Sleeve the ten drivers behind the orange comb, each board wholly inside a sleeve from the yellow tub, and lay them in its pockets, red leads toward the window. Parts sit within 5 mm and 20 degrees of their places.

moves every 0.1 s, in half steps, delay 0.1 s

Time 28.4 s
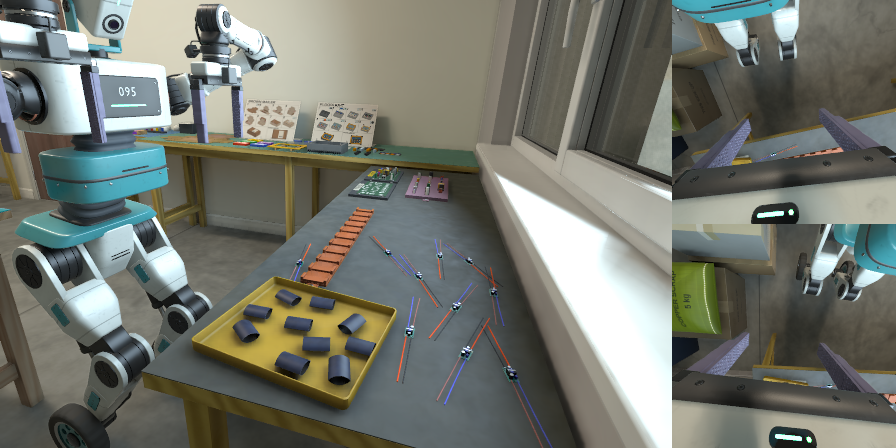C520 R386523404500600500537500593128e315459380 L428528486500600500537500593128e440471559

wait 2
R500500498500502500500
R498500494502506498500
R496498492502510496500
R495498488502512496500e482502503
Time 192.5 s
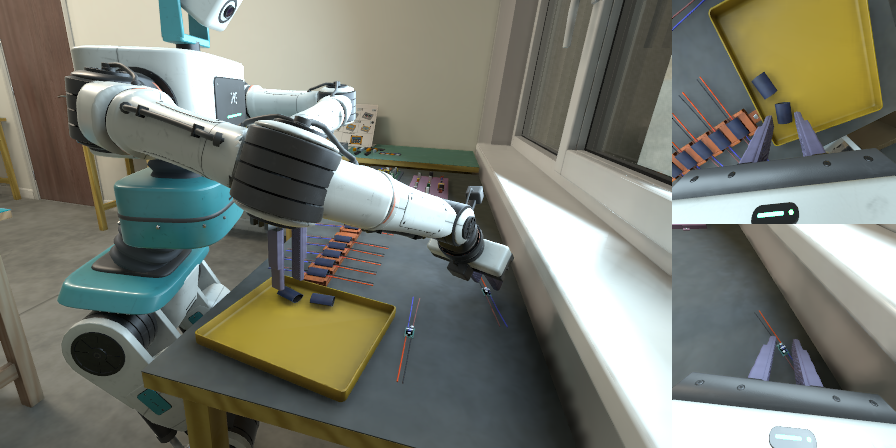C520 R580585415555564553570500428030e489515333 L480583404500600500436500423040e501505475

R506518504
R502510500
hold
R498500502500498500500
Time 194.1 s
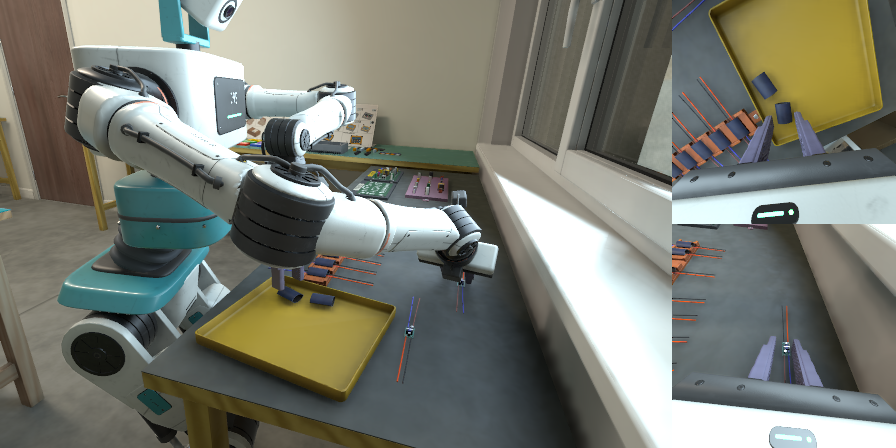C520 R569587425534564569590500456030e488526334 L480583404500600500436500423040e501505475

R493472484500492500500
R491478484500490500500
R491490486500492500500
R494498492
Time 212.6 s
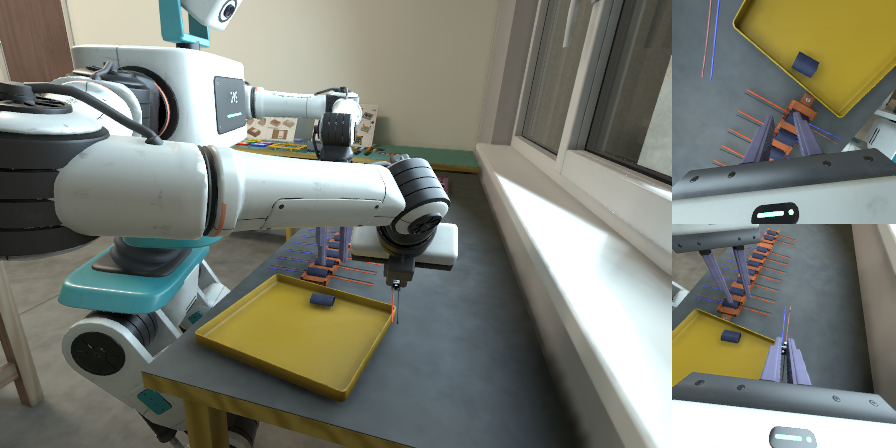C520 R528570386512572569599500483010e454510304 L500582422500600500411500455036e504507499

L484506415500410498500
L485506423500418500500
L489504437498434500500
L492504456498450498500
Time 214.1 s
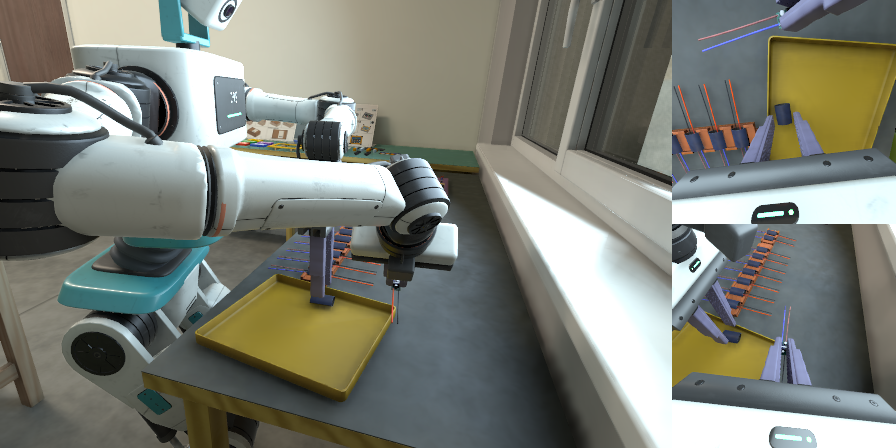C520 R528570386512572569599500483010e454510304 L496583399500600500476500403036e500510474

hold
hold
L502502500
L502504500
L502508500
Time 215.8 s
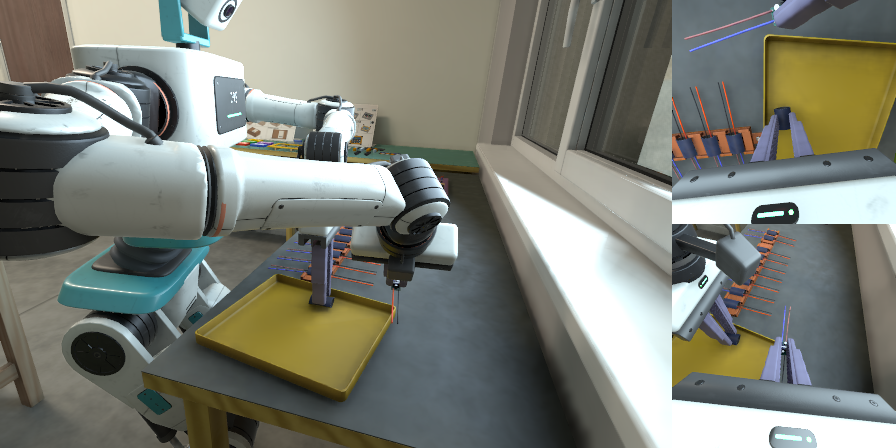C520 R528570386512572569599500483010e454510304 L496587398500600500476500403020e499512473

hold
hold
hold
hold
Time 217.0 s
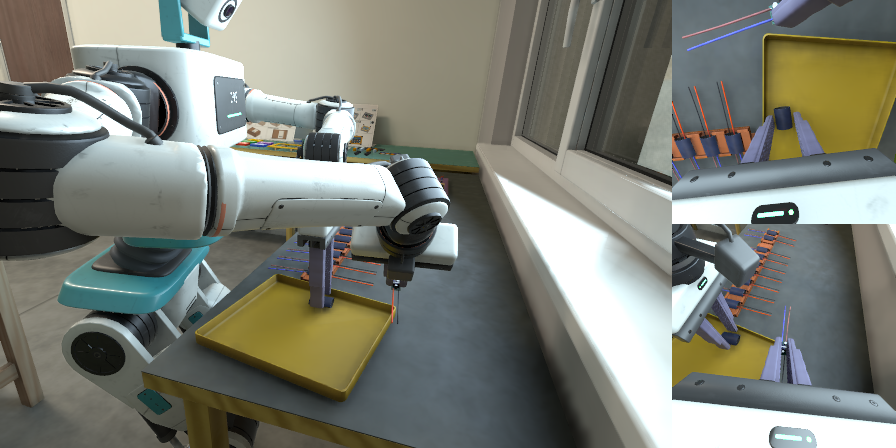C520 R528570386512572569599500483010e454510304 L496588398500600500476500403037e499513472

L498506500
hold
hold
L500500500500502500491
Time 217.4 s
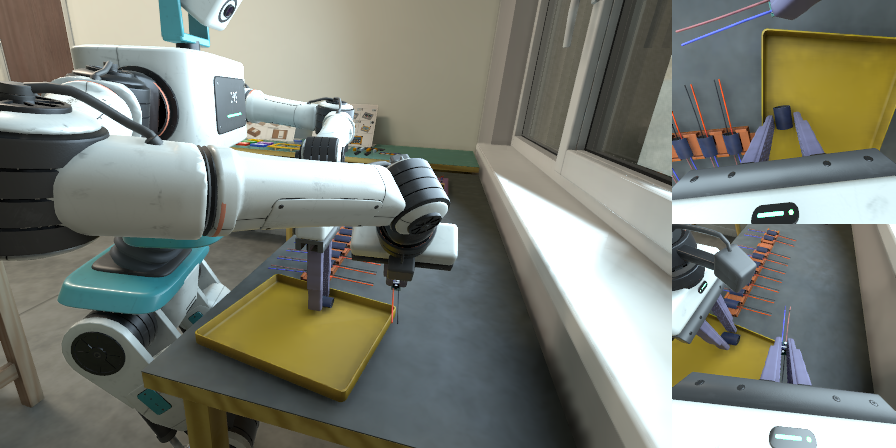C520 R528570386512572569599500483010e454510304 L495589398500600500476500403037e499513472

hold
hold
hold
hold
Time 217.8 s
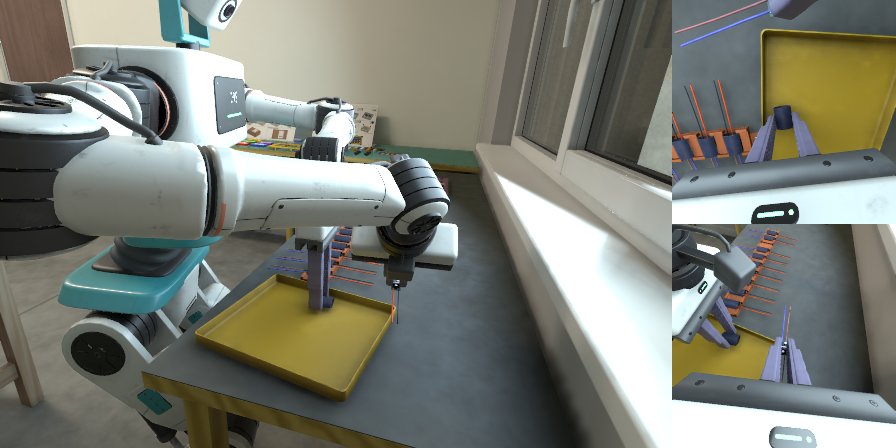C520 R528570386512572569599500483010e454510304 L495589398500600500475500403030e499513472

L500500500500500500497
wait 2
L500494500
L500484500
L502468500
L502456504500502500500
L505456518500510498500
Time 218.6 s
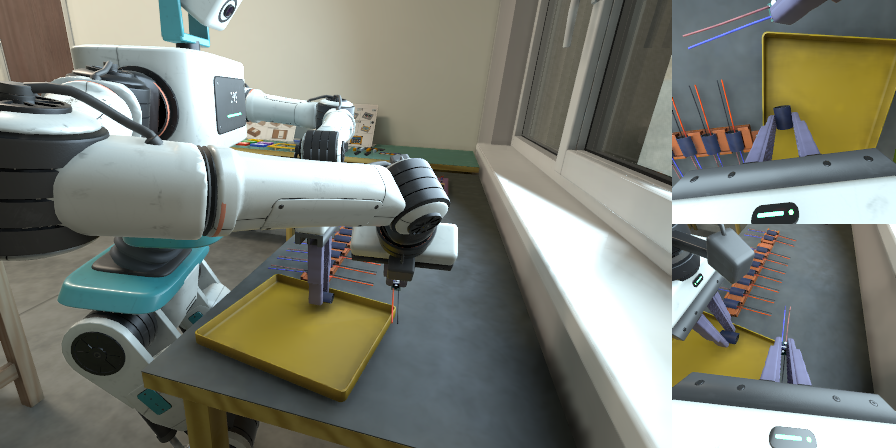C520 R528570386512572569599500483010e454510304 L495586398500600500475500403030e500511473

L510466535500522498500
L523480565500544498500
L532492594498564496500
R496500508 L539498614496576496500
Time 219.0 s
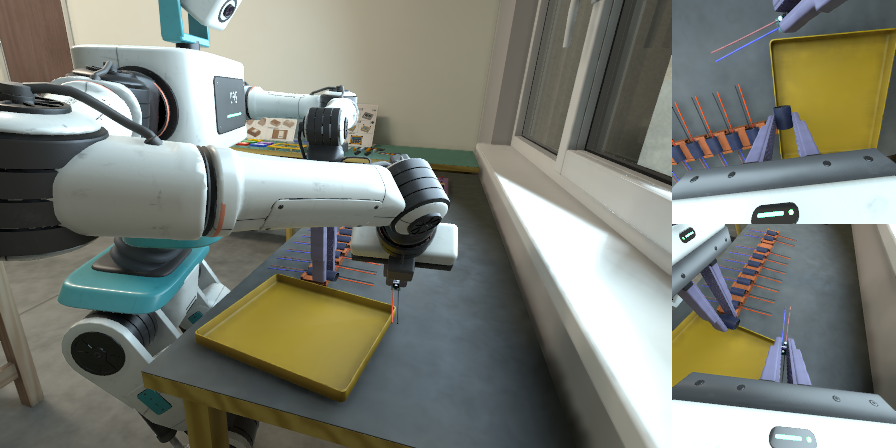C520 R528570385512572569599500483010e454510304 L498578406501600499458500409030e502507481

R491500518 L542500622498584496500
R478500543 L542502624498586498500
R465500572 L540502624496586498500
R453500598e524494509 L539500620496582500500
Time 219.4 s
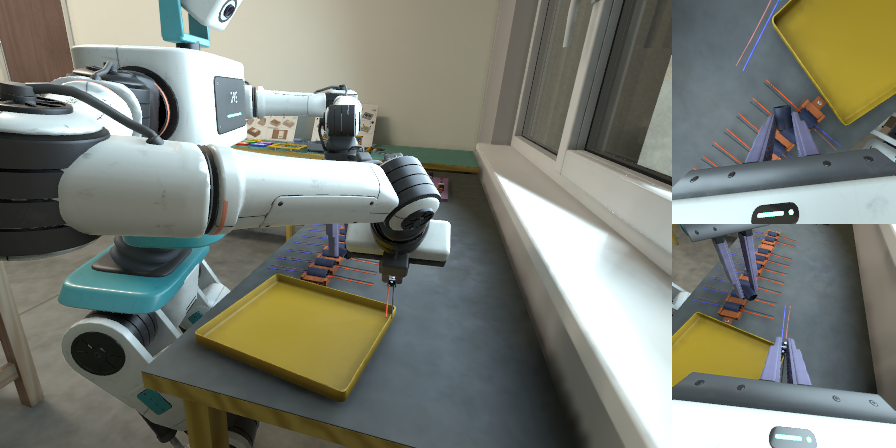C520 R525570390512572569598500483010e454510304 L507578432503600495413500450030e502506510

R447500610 L537500610496574500500
R447500604 L530500587498560500500
R454500590 L521500565498546500500
R469500565 L514500539500530500500
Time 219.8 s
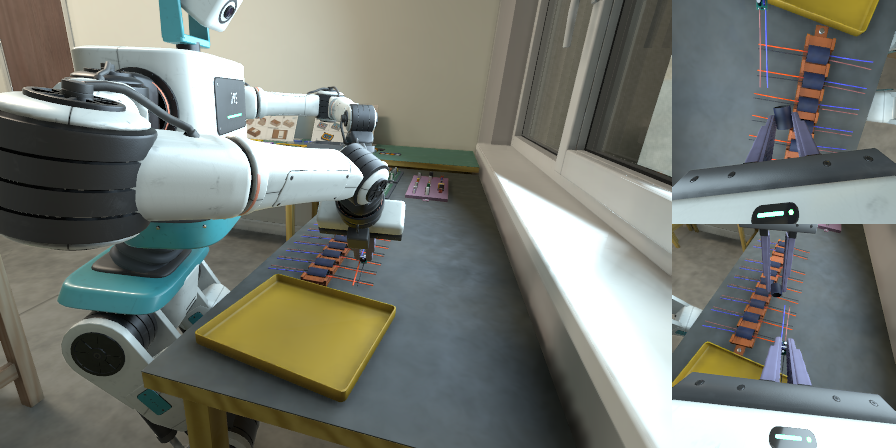C520 R514570413512572568599500483010e461510307 L514578455500599490400500503030e494507534

R482500539 L507502518500514500500
R491500518 L502502506502506500500
R496500506 L500500502
hold
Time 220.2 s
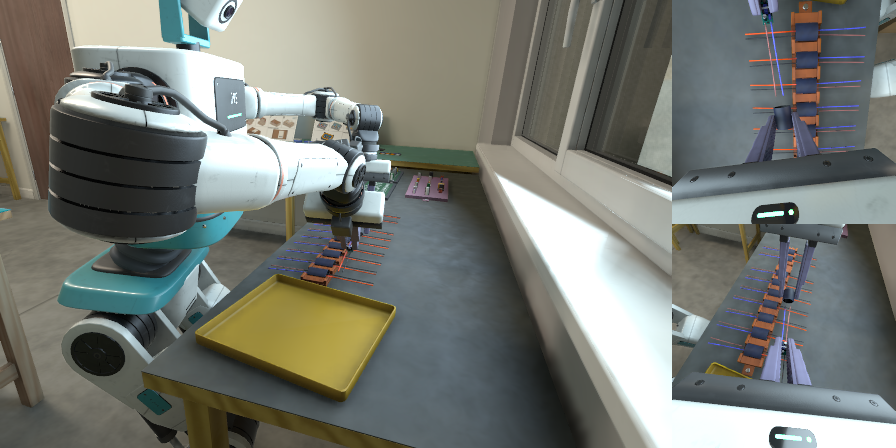C520 R509570422512572568598500483010e467510310 L516578461498599490402500518030e491507538

hold
hold
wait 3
R500498502498500500500 L500500498
R502498510 L498498490
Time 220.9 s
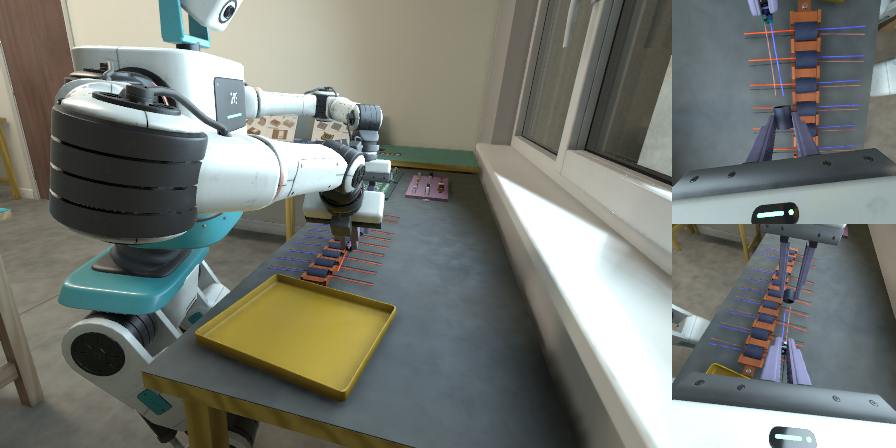C520 R509570423512572568598500483010e467510310 L516578461498599490402500518030e492507538

R503500520498500500500 L497498482
R507502530 L495496470e513494479
R506504538 L494494462e517490469
R506506540 L492494460
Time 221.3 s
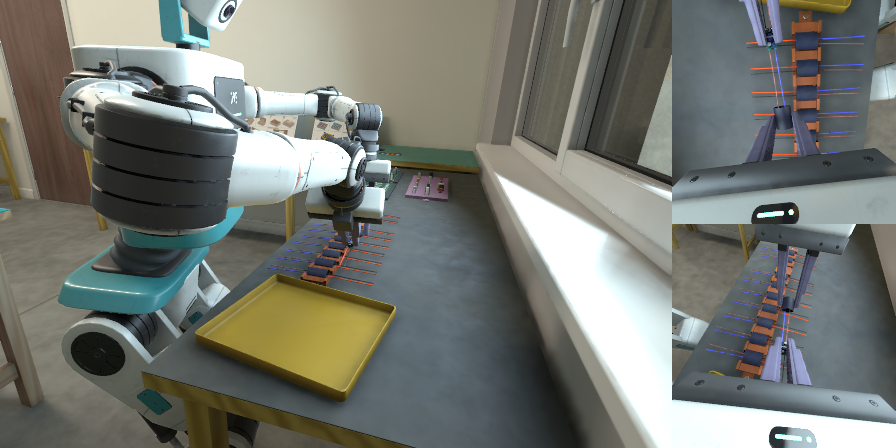C520 R510570428512573567599500483010e471510313 L515577456498599490402500518030e494507535

R506508538 L494496462
R505506530 L495496470498500500500
R503504520 L497496480
R502502510 L499498488
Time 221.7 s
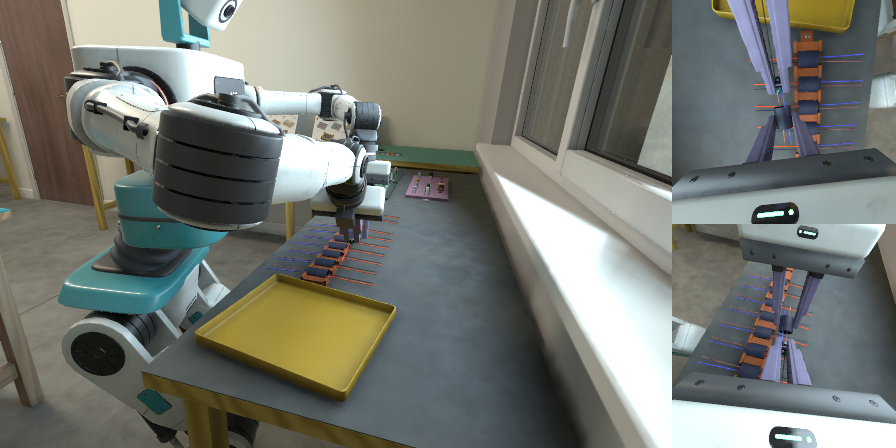C520 R511571435512573567599500483010e478511319 L514576449498599490402500518030e497506528

R502502504
hold
hold
hold
hold
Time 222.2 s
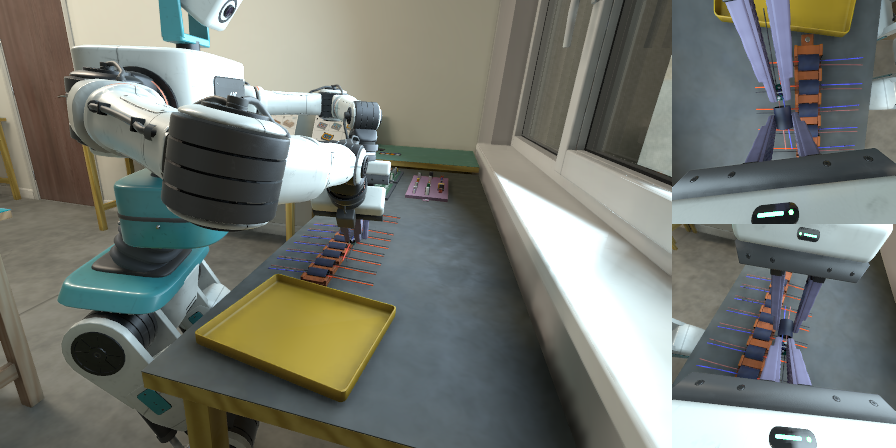C520 R512572436512573568598500483010e480511320 L514576447498599490402500518030e497506527

hold
R500500502
R502502506
R503504514
R503504518
R503502516e513494513
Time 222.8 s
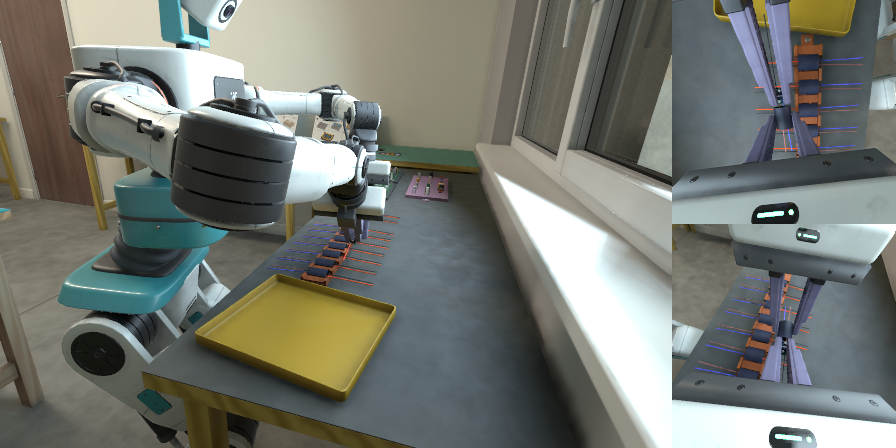C520 R512572438512573568598500483010e481512322 L514576447498599490402500518030e497506527

R504502510
R502500506
hold
hold
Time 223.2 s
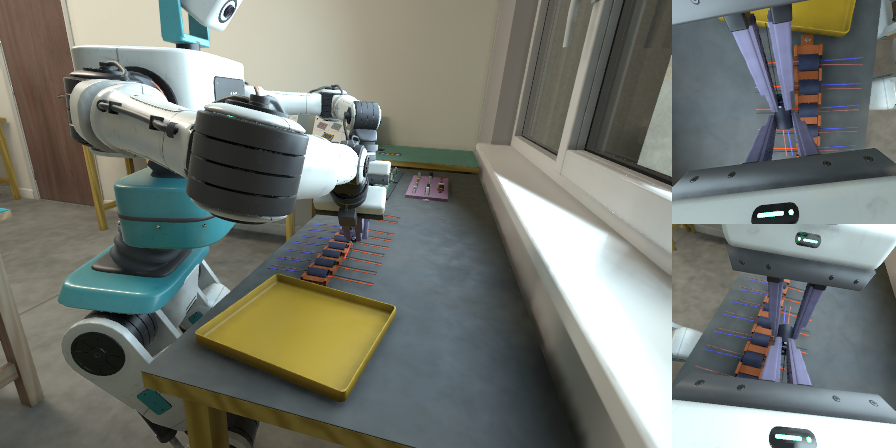C520 R513573440512573568598500483010e483511324 L514576448498599490402500518030e497506527

R500500500500500500506
hold
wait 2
R500500498
R498500490
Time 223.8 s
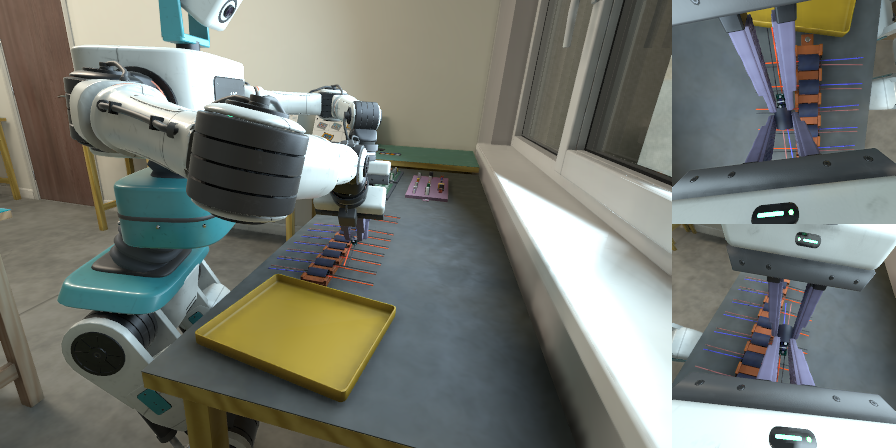C520 R513573440512573568598500483016e483511324 L514576448498599490402500518030e497506527

R495502480
R493508468
R492512462
R493512470
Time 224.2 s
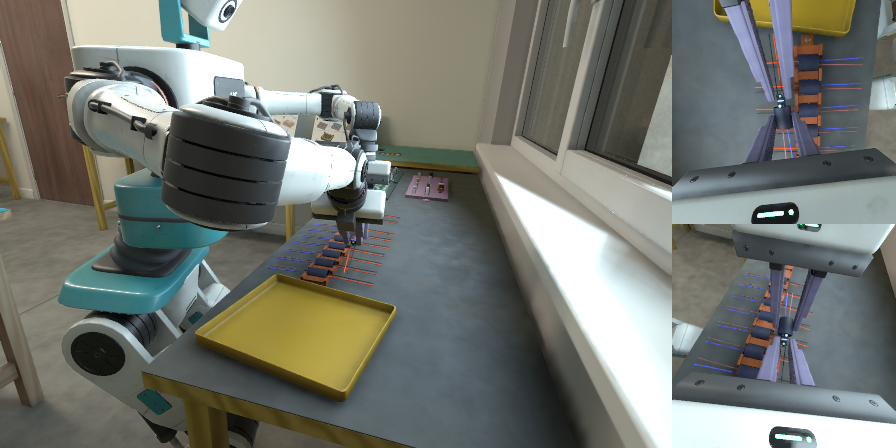C520 R512574435512573568598500483016e480511320 L514576448498599489402500518030e497506527

R497510484
hold
hold
R502500500500500500491
hold
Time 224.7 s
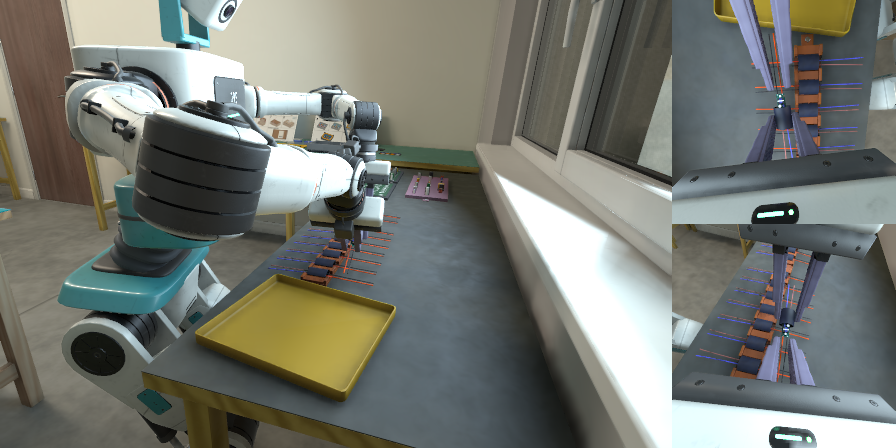C520 R511575432512573568598500483016e476512317 L514576448498599489402500518030e497506527

R500500500
hold
hold
R500498504
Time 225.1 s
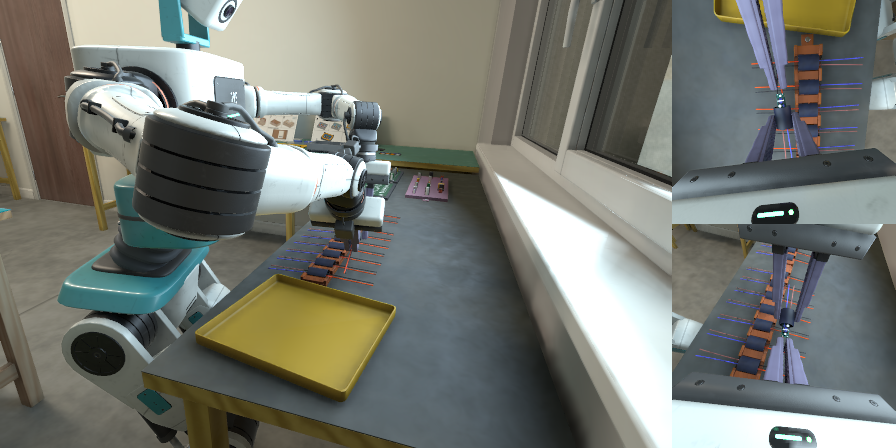C520 R511575432512573568598500483005e476512317 L514576448498599490402500518030e497506527

R502496508
R503494518
R505494524
R505496526
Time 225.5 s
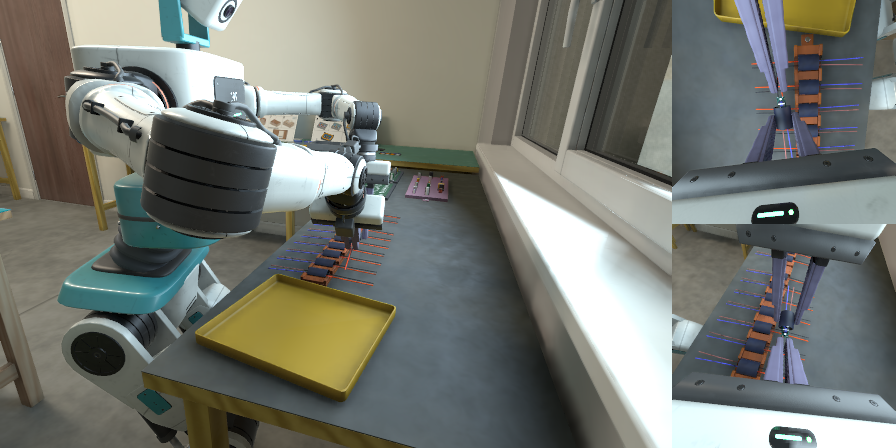C520 R511575434512573568599500483005e478512319 L514576447498599490402500518030e497506527

R505500522
R503500514
R502500508500500500513
hold
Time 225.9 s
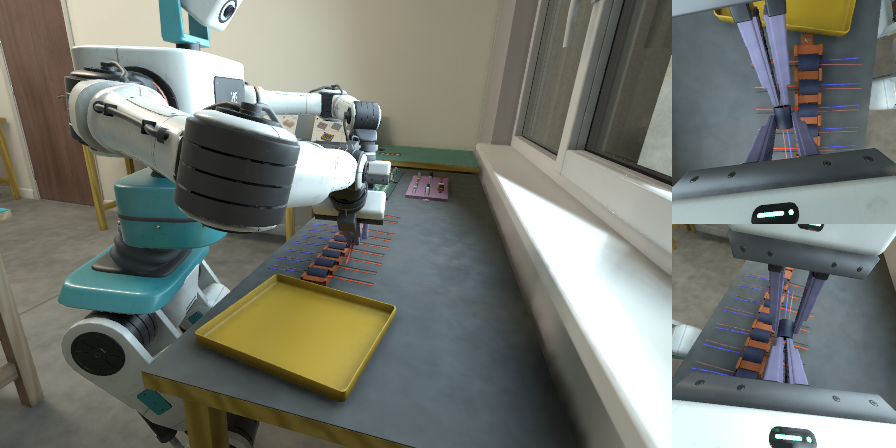C520 R512574438512573568598500483005e481513322 L514576448498599490402500518030e497506527

hold
hold
hold
hold
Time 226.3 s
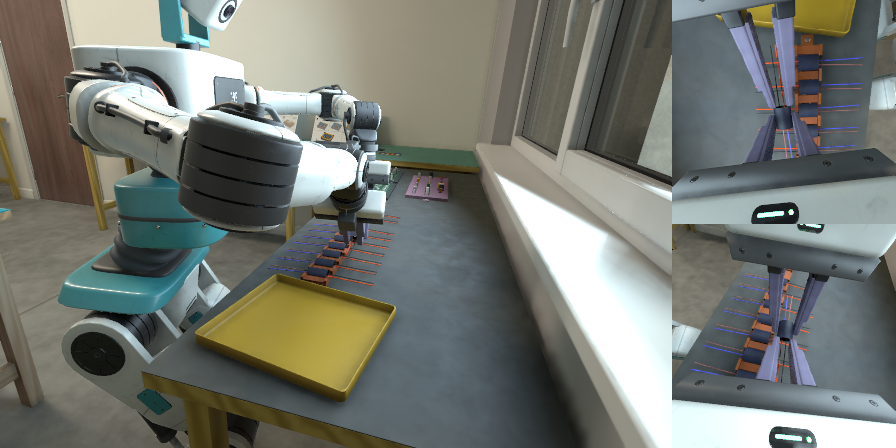C520 R512574439512573567599500483018e482513323 L514576447498599490402500518030e497506527

R498490494
R497478486
R493466470 L500500506500496500500
R492464454 L499500518502488500500
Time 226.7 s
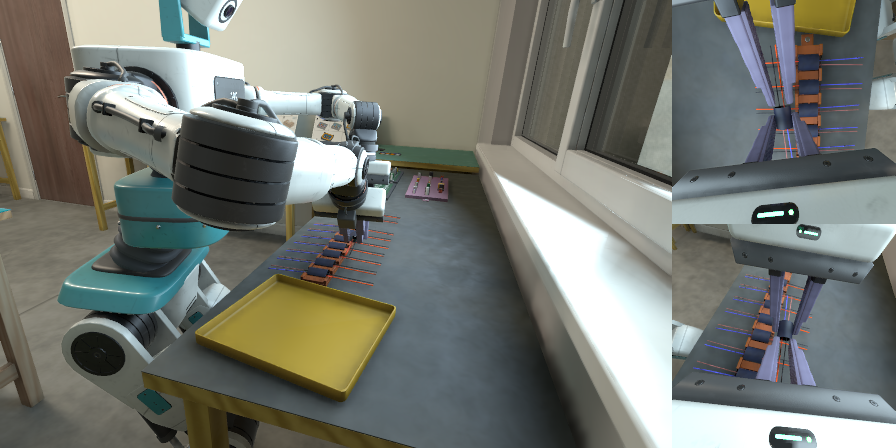C520 R512572437512573568598500483018e480511321 L514576448498599489402500518030e497506527

R493478444e452486458 L502500544502470500500
R495492440e448488458 L505500574504450500500
R499498432502500500500 L505500602506434500500
R503500424 L505500618506422502500
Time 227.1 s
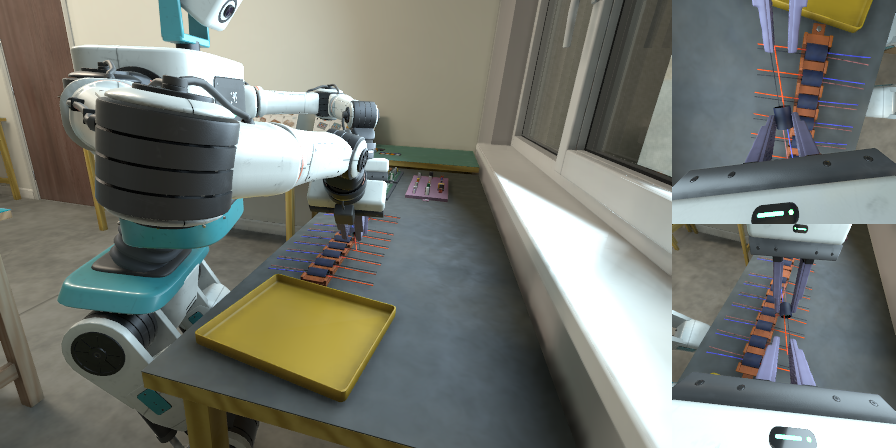C520 R511567426512573568598500483018e470508313 L514576457500600491400500495030e493506535

R505504428 L504500626506416502500
R505508442 L506500628506414502500e428492577
R502512462 L506502624506416504500e431490565
R501514480 L505504616506422506500
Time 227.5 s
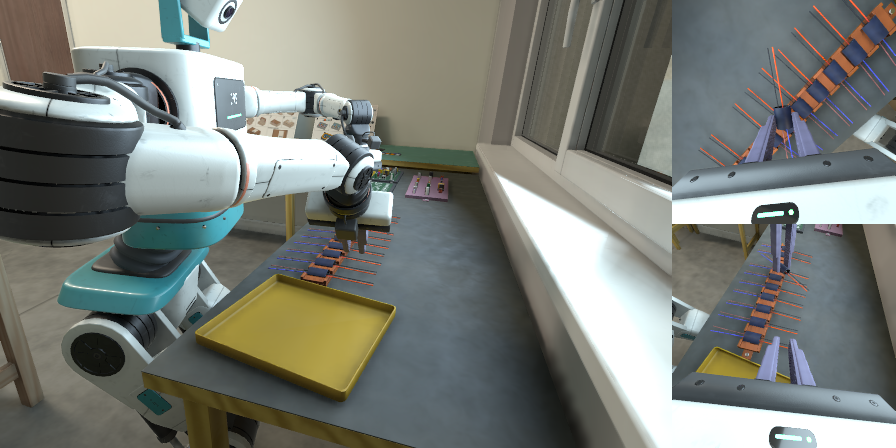C520 R511567411512572568598500483018e458509305 L516576484503600496422500438030e479505554

R500512494 L503512600504434506500
L502524580504446504500
R500502500 L504530554504464502500
L503532532502478500500
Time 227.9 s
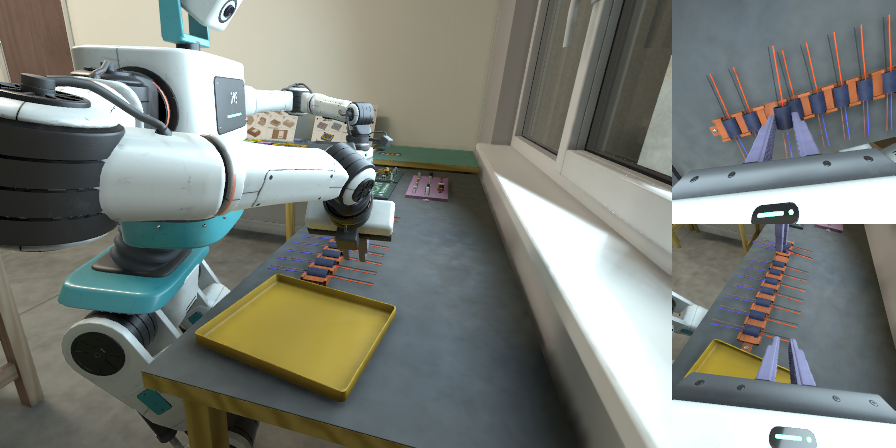C520 R512570408512572568598500483018e456509305 L516579506500600499463499407030e467505563

L501526514
L500516504500498500500
hold
hold
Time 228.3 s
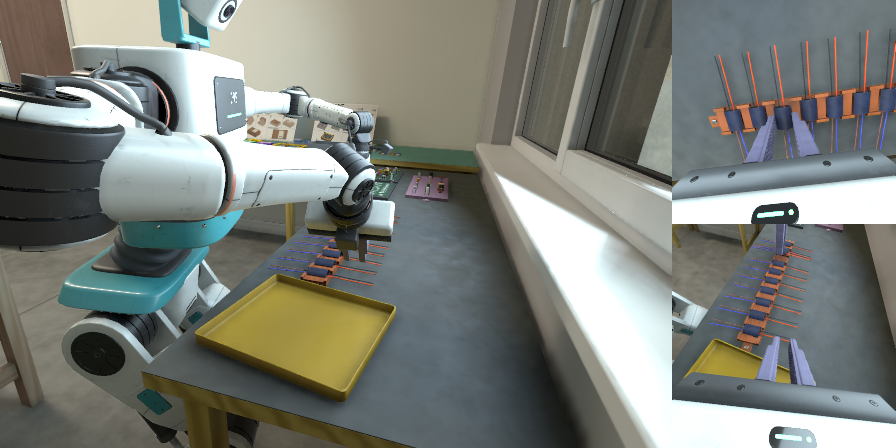C520 R512570408512572568598500483018e456509305 L516585511500600500472500404030e465507564

hold
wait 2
L502502500
L502506500
L500514500
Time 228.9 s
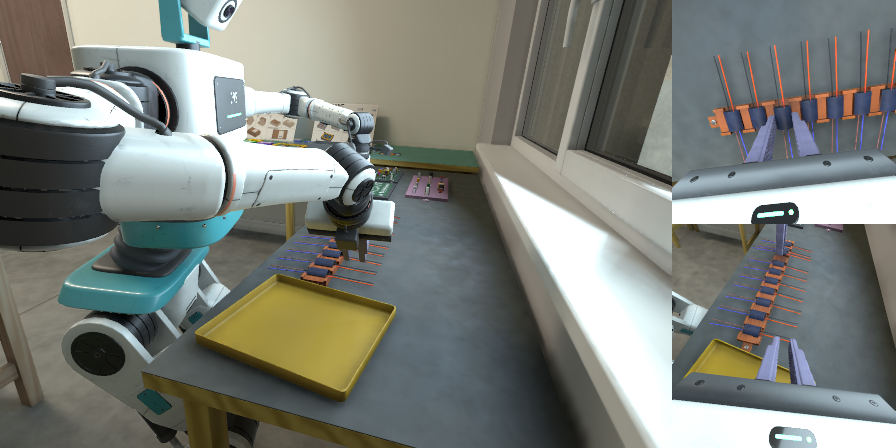C520 R512570408512572568598500483018e456509305 L517585511500600500472500404030e465507564

L500516500
L502514498
L502512498
L500508500
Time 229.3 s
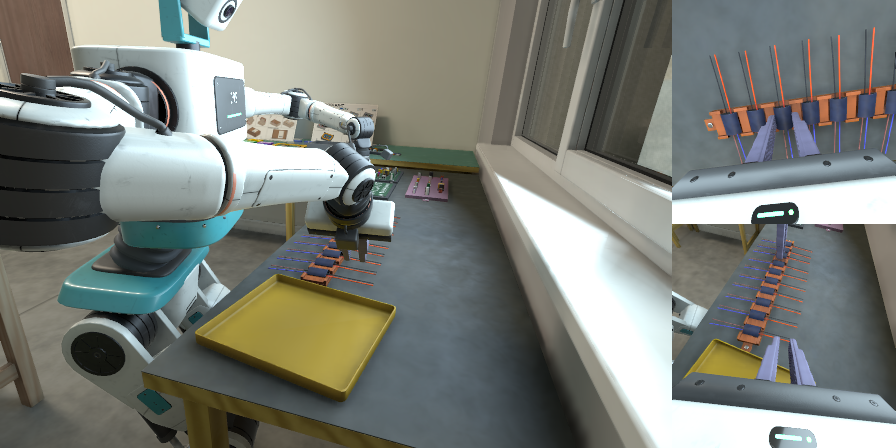C520 R512570408512572568598500483018e456509305 L517588510500600500472500404030e465508564

L498502500500500500506
hold
L500500500
hold
